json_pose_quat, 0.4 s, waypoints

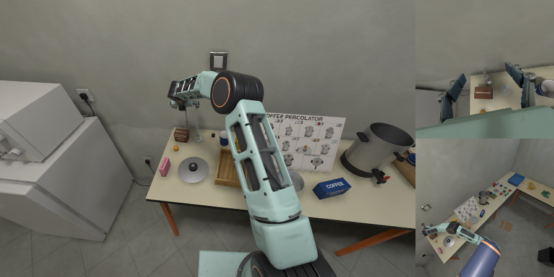R 788 294 241, 70 3 -71, 5 -100 0, 108. Base. Camera 2 139 771, 71 3 -71, 4 -100 0
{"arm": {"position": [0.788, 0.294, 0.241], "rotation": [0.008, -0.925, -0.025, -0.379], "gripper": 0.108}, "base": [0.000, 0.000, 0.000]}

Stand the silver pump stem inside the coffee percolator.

{"arm": {"position": [0.810, 0.302, 0.241], "rotation": [0.008, -0.924, -0.025, -0.382], "gripper": 0.046}}
